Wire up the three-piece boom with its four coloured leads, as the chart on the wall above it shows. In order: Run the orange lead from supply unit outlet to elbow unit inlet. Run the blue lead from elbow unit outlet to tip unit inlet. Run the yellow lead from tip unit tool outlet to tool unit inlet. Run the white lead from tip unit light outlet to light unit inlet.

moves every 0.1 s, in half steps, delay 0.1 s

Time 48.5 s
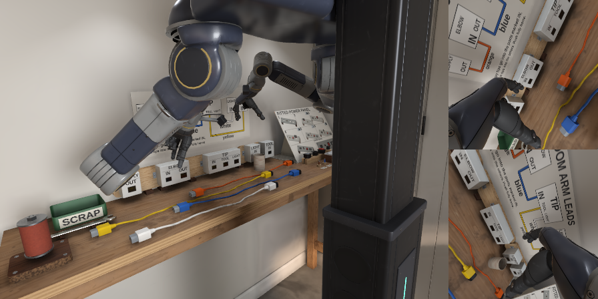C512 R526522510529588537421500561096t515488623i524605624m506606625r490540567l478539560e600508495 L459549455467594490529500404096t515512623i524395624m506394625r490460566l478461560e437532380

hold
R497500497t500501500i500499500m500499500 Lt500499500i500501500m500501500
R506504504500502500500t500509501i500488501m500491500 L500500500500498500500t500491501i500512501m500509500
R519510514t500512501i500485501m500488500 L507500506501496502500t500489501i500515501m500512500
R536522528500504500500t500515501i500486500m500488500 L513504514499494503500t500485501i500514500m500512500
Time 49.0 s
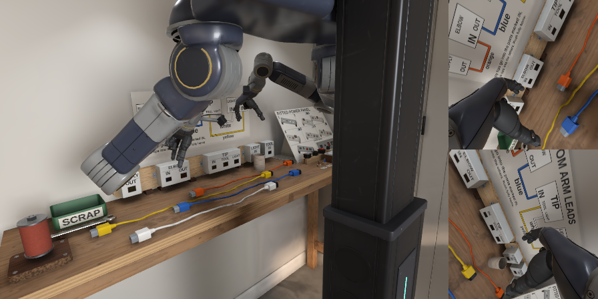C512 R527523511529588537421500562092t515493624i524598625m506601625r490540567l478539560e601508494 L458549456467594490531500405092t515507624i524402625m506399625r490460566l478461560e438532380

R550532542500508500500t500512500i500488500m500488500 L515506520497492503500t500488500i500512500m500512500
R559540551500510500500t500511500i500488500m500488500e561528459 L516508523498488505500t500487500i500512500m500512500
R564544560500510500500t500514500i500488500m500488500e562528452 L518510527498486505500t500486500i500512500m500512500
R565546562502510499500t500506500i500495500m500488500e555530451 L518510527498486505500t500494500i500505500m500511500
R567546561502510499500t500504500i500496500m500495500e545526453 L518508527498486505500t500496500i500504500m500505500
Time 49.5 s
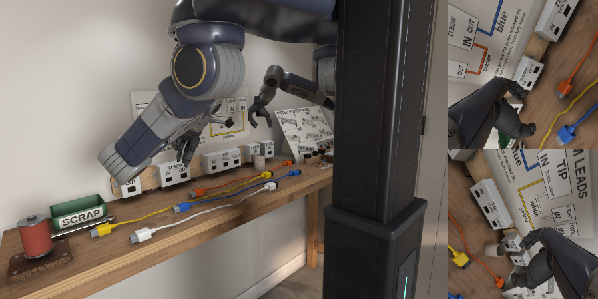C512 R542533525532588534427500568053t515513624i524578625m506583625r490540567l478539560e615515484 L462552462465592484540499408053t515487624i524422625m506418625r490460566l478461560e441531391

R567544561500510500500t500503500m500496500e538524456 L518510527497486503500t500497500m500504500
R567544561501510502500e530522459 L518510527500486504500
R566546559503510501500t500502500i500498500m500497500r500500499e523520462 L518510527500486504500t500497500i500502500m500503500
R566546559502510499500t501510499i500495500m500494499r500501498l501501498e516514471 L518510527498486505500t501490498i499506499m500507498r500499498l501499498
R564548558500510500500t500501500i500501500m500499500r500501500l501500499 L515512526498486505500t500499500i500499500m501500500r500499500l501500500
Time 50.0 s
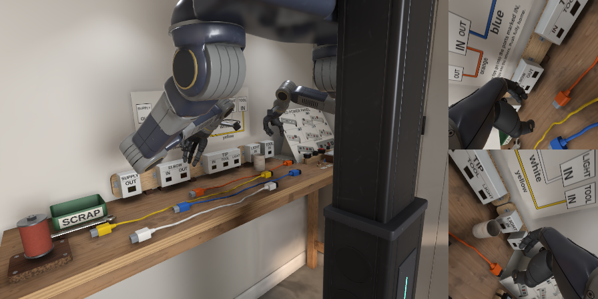C512 R563548545536588531434500575042t515518624i524575625m506575625r490540566l478539560e626523471 L468555471463590476554499416041t515482624i524426625m506425625r490460566l479461559e449528406

R557550554500508500500i500502500m500501500 L515518524499488503500i500498500
R546556541502506499500r500500501 L512530519499490503500m500497501r500500501l500500501
R534560529502506499500 L507544512499494503500
R520560516e494522485 L505552507t500501500
R507556506e493520488 L503552501501498502500
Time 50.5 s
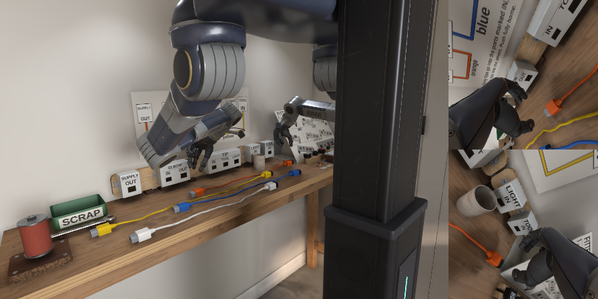C512 R574563556538588528439501579044t515518624i524576625m506576625r490540566l479539559e626527467 L471564476463588471561499420043t515482624i524424625m506424625r490459566l479461560e455529410

R502542499e493516490 L501540497
R500526496e495512493 L498526496
R500510496e497506497 L498512496
Re498502501
R499498498
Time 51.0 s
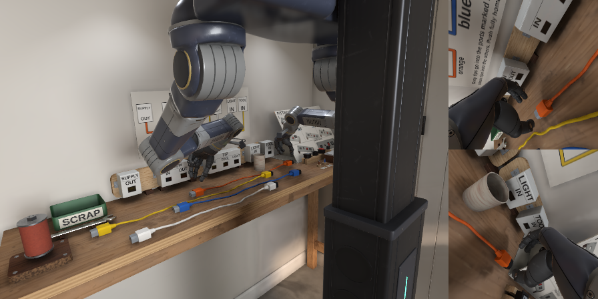C512 R575572556538588528439501579044t515517624i524576625m506576625r490540566l479539559e625531464 L471572477463588471561500421044t515482624i524424625m506424625r490459566l479461560e457532409

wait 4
R498496496
hold
hold
hold
R500510496 L501512497
R500524496501500502500 L502524499
R503536497 L502536499
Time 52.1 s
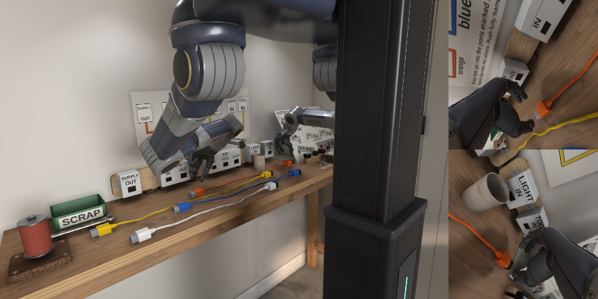C512 R574573556537588529439500579044t515517624i524576625m506576625r490540566l479539559e624532463 L471574477463588471561500421044t515482624i524424625m506424625r490459566l479461560e458533409

R503542497 L502542499e505508496
R501540497 L501540497e504506494
R499532498 L499532498
R498524496 L498526496
R498516496 L498518496
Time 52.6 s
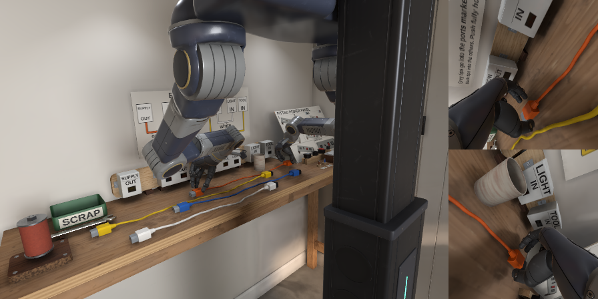C512 R575584556537588529439500579044t515517624i524576625m506576625r490540566l479539559e622536461 L471584477463588471561500421044t515482624i524424625m506424625r490459566l479461560e460536407

R501508497 L501508497
R501502497500502500500 L501502497
L501502497499502498500
Rt500505500i500496500m500496500 Lt500496500i501503500m500504500
Rt500506500i500495500m500495500 Lt500495500i501504500m500505500
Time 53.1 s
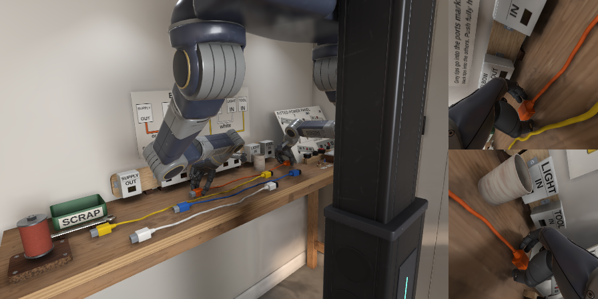C512 R575585556537588529439499580044t515517624i523576625m506576625r490540566l479539559e622537460 L471585477463588472561500421044t515482624i523424625m506424625r490459566l479461560e460536407

Lt500495500m500505500
R503502497t500505500i501495500m500495500 Lt500496500i500504500m500505500
Rt500504500i501495500m500495500 Lt500496500i500504500m500505500
Rt500504500m500495500 Lt500496500i500504500m500505500
Rt500504500i500494500m500495500 Lt500496500i501505500m500505500
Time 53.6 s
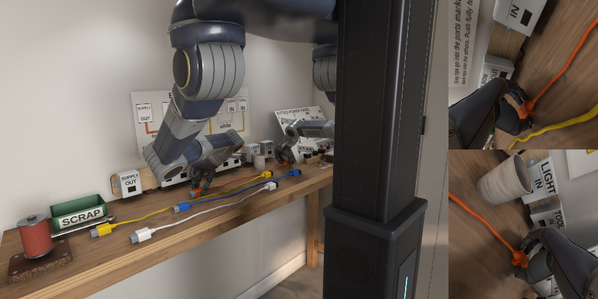C512 R575585556537588529439499580031t515525625i524573626m506569625r490540566l479539559e622537460 L471585477463588472561501420033t515476624i523426625m506431625r490459566l479461560e460536407

Rt500499500i500494500m501500500 Lt500501500m501500500
Ri500494500 Li501505500
Ri500493499m500501499 Li500505500
Ri500493500 Li500506500
Ri500493500 Li500506500m499500500
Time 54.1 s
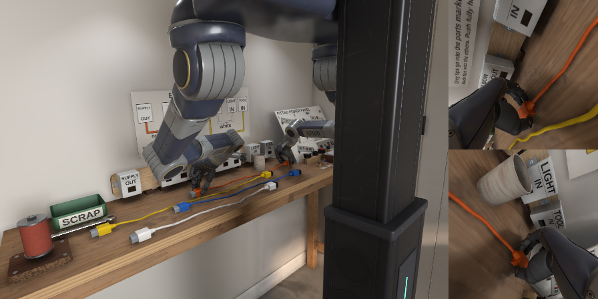C512 R575585556537588529439499580029t515524625i523567626m506568625r490540566l479539559e622537460 L471585477462588472561501420031t515477625i524430626m507432626r490459566l479461560e460536407

Rt500506499i500498499m500497500 Li500507500
Rt501514497i500495498m500494499r500500497l500500498 Li500507500
Rt501520495i499492497m500492498 Li500508499
Ri499490497m500493497r500500497l501500497 Lt500496499i500505498m500502499
Ri499489497m500492497r500500497l501501497 Lt501489498i500506498m500505498r500500498l500500498
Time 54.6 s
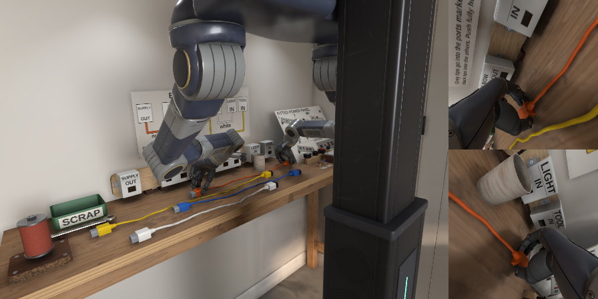C512 R575585556537588529439499580025t515527624i523567626m506567625r490540564l479539558e622537460 L471585477462588472561501420029t515478625i523435626m506432626r490459566l479461560e460536407

Rr500500497 Lt501482495i499508497m500508497r500500497
Rt502517495r500500497l500500498 Lt502481495i499510497l501500497
Rm499492497r500500497l500500498 Lm500507498r500500497
Lr500500497l501499497
Rr500501497l500501498 Lt502484496
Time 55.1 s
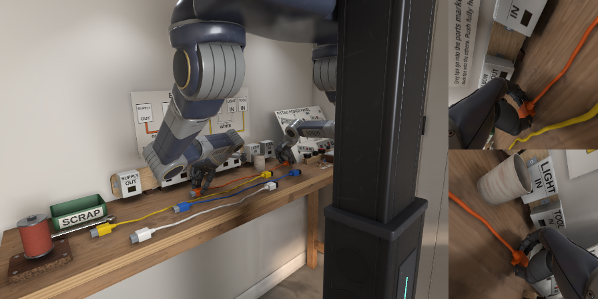C512 R575585556537588529439499580025t515527624i524566626m507567625r490540560l479540554e622537460 L471585477463588472561501420025t515475624i524435626m506434625r490460563l479461557e460536407

Lr500500497l500500498
R502502495 L500502496l500500498
R501494493r500501499l500501499 L500494496r500499497l500500498
R501480487e510492502 L500484496
R499458481t501514497i499491498m500493498l500501499e515486500 L500464496t501486497i499509498m500506498r500499498l500499498
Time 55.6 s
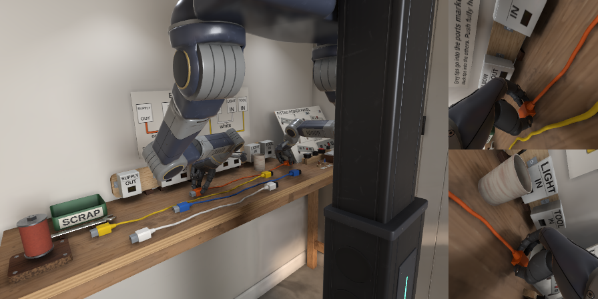C512 R575585555537589528440500580025t515526624i524566625m506567625r490541557l478541552e622537460 L471585477463588472560500420025t515475624i524435626m506434625r490459558l479460553e460536407

R498440475t501512497i499492498m500494498r499501499e517484499 L500446496t501488497i499508498m500504498r500499498
R498426470e518482501 L498434496
R497420467t501514497r500501499e519478503 L498428496r499499499l500499499
R493422464500498500500t502515496i499492498m500493498e519476505 L498428496500502500500r499499499
R486426462500494500500t502517495i499491497 L498434496500506500500
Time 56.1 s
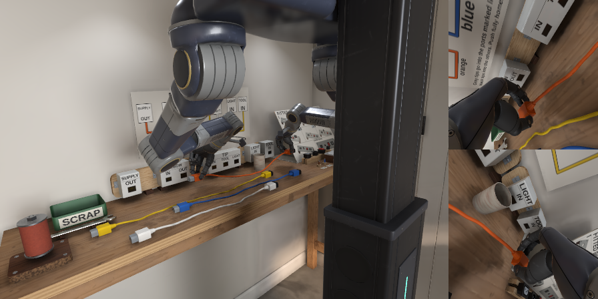C512 R574566548537588529439499579025t515526624i524566626m506566625r490542556l478542551e627532460 L471568477463588472560500420026t515475624i524435626m507434624r490458556l478458551e457532409

R476436458500488500500t502518495i499490497m499492497 L495442493500514500500
R464448450499484498500m499492497 L491450493500522500500
R451460447499478498500t501515497i498492498m499493498 L488458492500528500500e464482482
R442468444500474500500t501513497m500494498 L487464490500534500500e460484473
R439472443500472500500i499493498m500495498 L486468488502536499500e460490467
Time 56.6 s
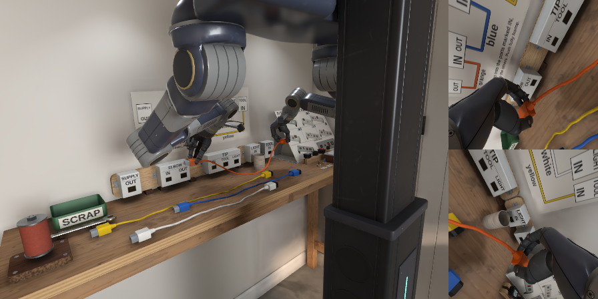C512 R563551534531588536426499567025t515526625i523566625m506566625r490543556l478542551e630527461 L469553476457588481540500408026t515475624i524435626m507434624r490457556l478458551e448526406

R439472443498472501500 L486468488502536499500t502487497m499505499
R439472443498472501500 L486468488500536500500t503488498
R441472442500470500500e493482525 L487468490500536500500t503487498
R441474442500470500500e490482528 L486472488502536499500t502485497i498509498m500506498
R439480443500472500500e485488530 L486478488502538499500t502483495i498510497
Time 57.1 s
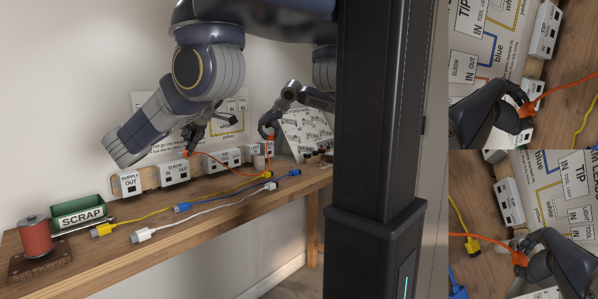C512 R545544519520588543410500543025t515526625i524566625m506566625r490543556l478542551e629524467 L465545474454589498506501400025t516475625i524435626m506435625r490457556l478458551e438524396

R439488443500472500500 L486490488502538499500t502482495m500506497
R439494443500472500500 L485498489500536500500
R439500443500470500500 L485506489500536500500
R442506444498470501500 L485512489502536499500
R442506444498472501500 L486514488502536499500e484502442
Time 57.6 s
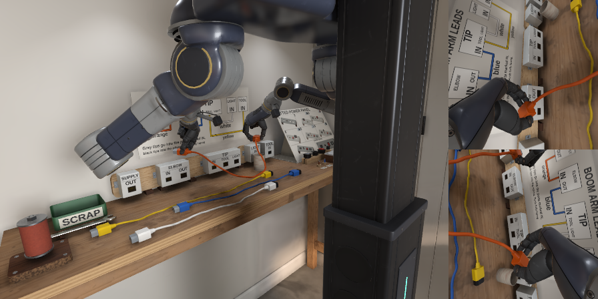C512 R528543504508588546401500517025t515526625i524566625m506566625r490543556l478542551e622524474 L461545473456588515470502405025t516475624i524435626m506435624r490457556l478458551e432525380

R439506443500472500500 L486514488502536499500
R440506445500470500500e461496532 L485514489502536499500
R442506444500470500500e461496532 L485514489500538500500
R442508444500472500500e455498532 L483514492500538500500
R443506446500472500500 L485514491500536500500
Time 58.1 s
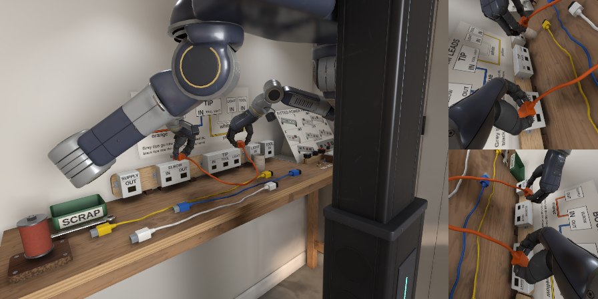C512 R512545490496588547400501491025t515526625i524566625m506566625r490543556l478542551e613523481 L457549471463588529441502419025t516475624i524435626m506435624r490457556l478458551e430524369

R449504452500474500500 L487512490500532500500
R457504460499480503500 L488510492500528500500
R470504471499486503500 L493508494502520499500
R481502480500490500500 L497504497502512499500t501485497i499509498m500505499r500499500
R492500491500494500500 L499500498500506500500t500488497i499508498m500504499
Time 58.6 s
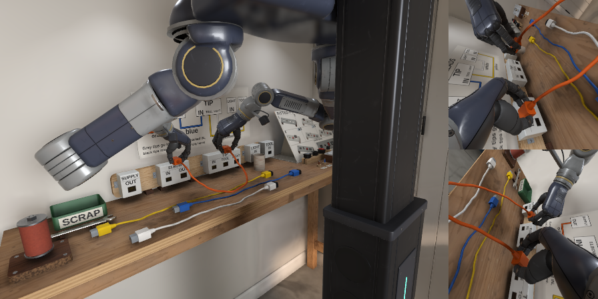C512 R500547480487588545404500472025t515526625i524566625m506566625r490543556l478542551e602523487 L454552470472588538423503437025t516475624i524435626m506435624r490457556l478458551e428522363

hold
Lt501488497
hold
Rt503513497
hold
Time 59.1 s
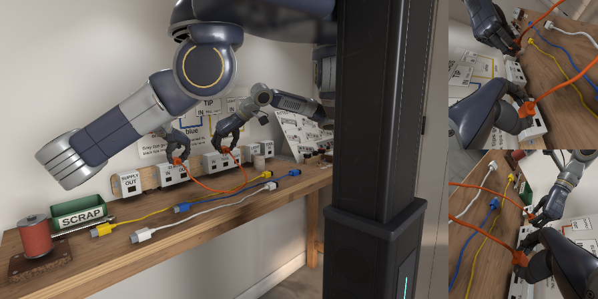C512 R499547479486588545405500470025t515526625i524566625m506566625r490543556l478542551e600523488 L454552470473588539422503438026t515475624i524435626m506434625r490457556l478458551e428522363

hold
R504500498 L504500498
hold
hold
hold
L499514503
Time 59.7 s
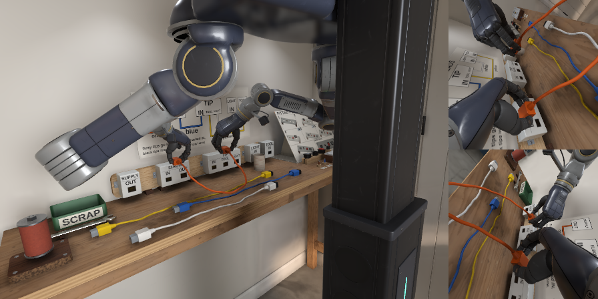C512 R499547479486588545404500470025t516526625i524566625m506566625r490543556l478542551e601523487 L454552470473588539422503438026t515475624i524435626m506434625r490457556l478458551e428522363

L495532509497500499500
Rt500513497m500495499 L490550513495498498500
L488562518497498497500e511516515
L487566521497498497500e511516517
L486562519t503487497e513516521
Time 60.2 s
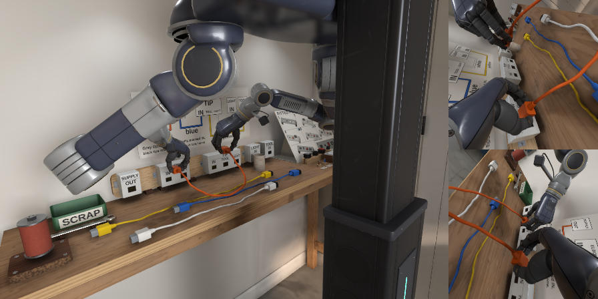C512 R499547479486588545404500470025t516526625i524566625m507566625r490543556l478542551e601523487 L452563473474590536422502437026t515475624i524435626m506434625r490457556l478458551e430526365

L487548516497500499500t503485496i499509497m500506498
L489528515t503483496
L492514512t502485496
L494506507t502488497i499507498m499504499
hold
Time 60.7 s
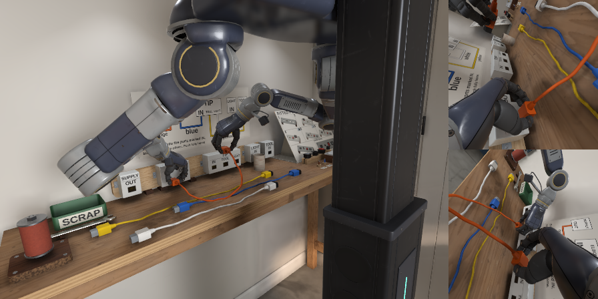C512 R499547479486588545404500470025t515526625i524566625m507567625r490543556l478542551e601523487 L448575478475591534422502437025t516475624i524435626m507435625r490457556l478458551e433529370

L500498500
Lt501487497
hold
hold
L498498501502502504500
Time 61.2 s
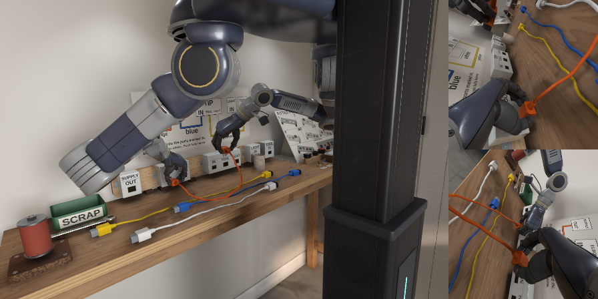C512 R499547479486588545404500470025t515526625i524566625m507567625r490543556l478542551e601523487 L448575479475591534422502437026t516475624i524435626m506434625r490457556l478458551e433528370

L495498504502506506500
L496498506
L497498503501502502500
Rt502513497 L497498503
L495498504
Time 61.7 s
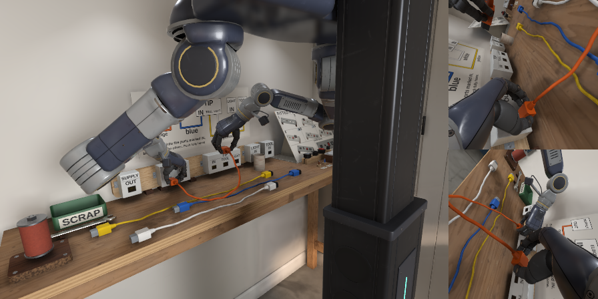C512 R499547479486588545404500470025t515526625i524566625m507567625r490543556l478542551e601523487 L447575481473589536421500439026t516475624i524435626m506434625r490457556l478458551e433528372

L496498506
L494498507500502500500
hold
Lt500486497i499508498m500505498
Lt500484496i498509498m500506498
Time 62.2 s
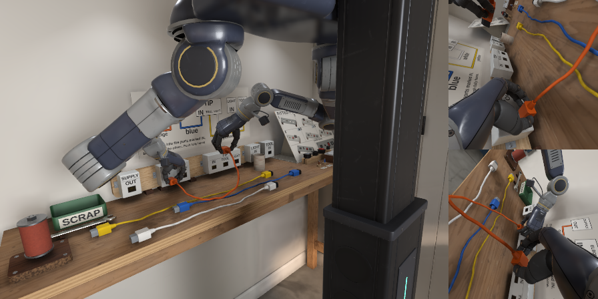C512 R499547479486588545404500470025t516526625i524566625m507566625r490543556l478542551e601523487 L446575482474590536420500440025t517475624i524435626m506435625r490457556l478458551e433527373

Lt500482495i498510497m500507497
Lt500478493i498513496m500509496
Lt502465486i497519493m499515493r500501501l501500501
L496498502t503458480i497523491m499519491
L494498502503504501500
L490498507503506501500t503458480i497525490m499520491r500499499l500500499
L485498511503506501500
L481498512503506503500
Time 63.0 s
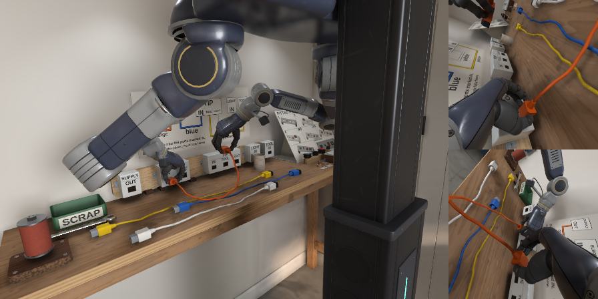C512 R499547479486588545404500470025t516526625i524566625m507566625r490543556l478542551e601523487 L445575483475589537418501443023t517473624i525435626m505435624r490457556l478458551e433527375

L481498512502506504500
L478500514501506502500
L472502516503508503500
L470502517503508503500
L474502515502500504500
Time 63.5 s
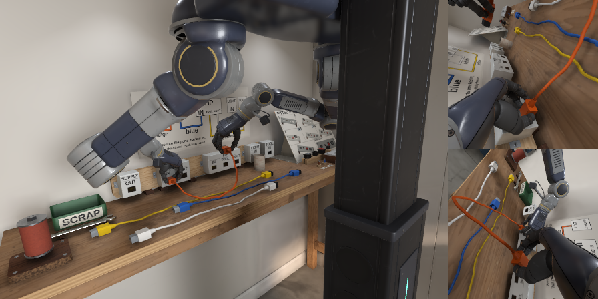C512 R500547479486588545404500470025t516526625i524566625m507566625r490543556l478542551e601523487 L443574484477589540414501449022t521472624i526434626m504437624r490457556l478458551e433527377

L473500514502494504500
L472502512503498503500
L472502512503504503500
L475502513502498504500
L478500514502488504500t497462481e494492500
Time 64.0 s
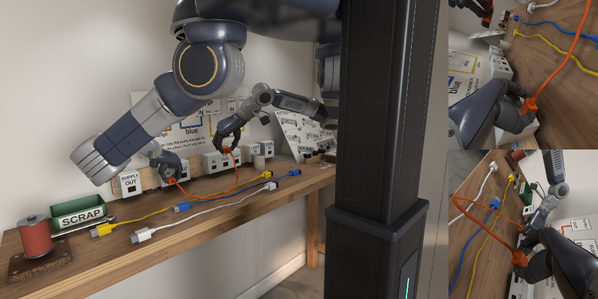C512 R500546479486588545404500470025t516526625i524566625m507566625r490543556l478542551e601523487 L442574485479589541412501453022t524471623i527432627m504436624r490457556l478458551e433527379

L485500511503486501500e494494496
L492502506503488501500
L499502503500486500500
L502502499498486501500
L502502499498490501500
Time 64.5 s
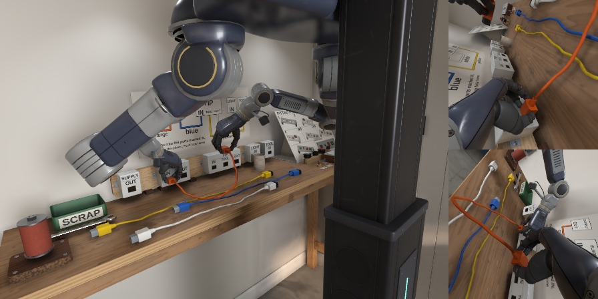C512 R499547479486588545405500470025t516526625i524566625m507566625r490543556l478542551e601523488 L443574485476589539416501445022t522472623i527433626m503436624r490457556l478458551e432526377

hold
Lt501459480i494525490m502518491
L500502500500498500500
hold
L504502500498494501500
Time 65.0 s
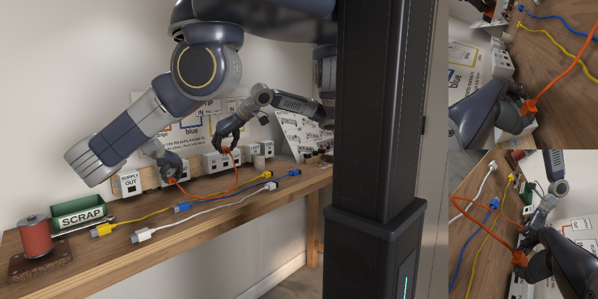C512 R499547479486588545404500470025t516526625i524566625m507566625r490543556l478542551e601523488 L443574485474589538418501442022t521472624i527434626m505436624r490457556l478458551e432526376

L508502499497490499500
L506502500
L504502500t502468487i494518494m500514494
L504502498498502501500t501488497i498506499m500505499
Lt500501500i500499500m500499500
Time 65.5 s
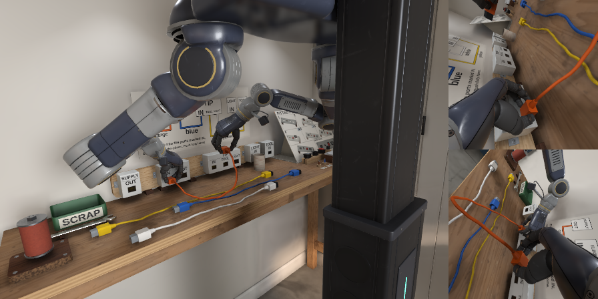C512 R499547479486588545404500470025t516526625i524566625m507566625r490543556l478542551e601523487 L443574485473589536421501439023t520473624i527435626m506436624r490457556l478458551e432526376

Lt500502500i501498500m500498500
Lt500502499i501496499m500496500
Lt500502499i501495499m500495500
Lt498504500i499493500m500491501r500502503l500502504
Lt496504500i497495500m500494501l500501503
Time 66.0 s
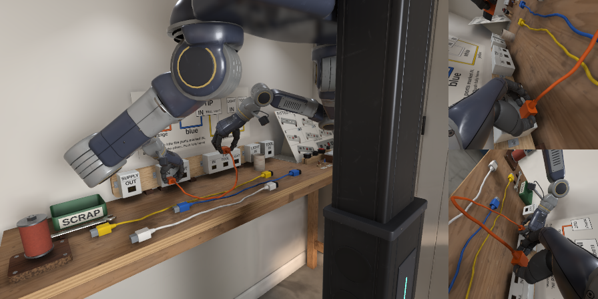C512 R499547479486588545404500470025t516526625i524566625m507566625r490543556l478542551e601523487 L443575485473589536421500439031t520477624i528431625m506433624r490457556l478458551e432526376

Lt496502501i497498500m501497501r500502507l501502506
Lt497500501i498500500r500500504
Li499501500r500501503l500500503
Lt499499500r500500502l500500502
Lr500500502l500500502
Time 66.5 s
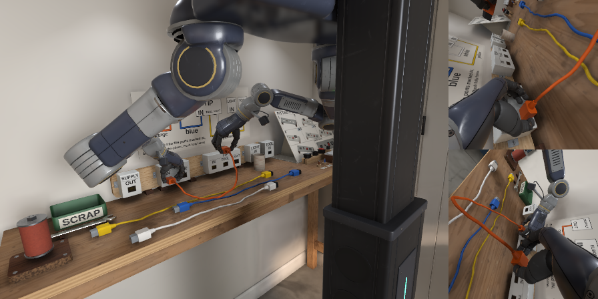C512 R499547479486588545404500470025t516526625i524566625m507566625r490543556l478542551e601523487 L444575485473589536421500439038t516480625i524427626m507427625r490459564l478460558e432526376

Li499500500r500500502l501501502
L503492497r500500502
L506482493
Rm499494498 L509468485r500500501
L515456479
R497498497 L520444465500498500500e483478475
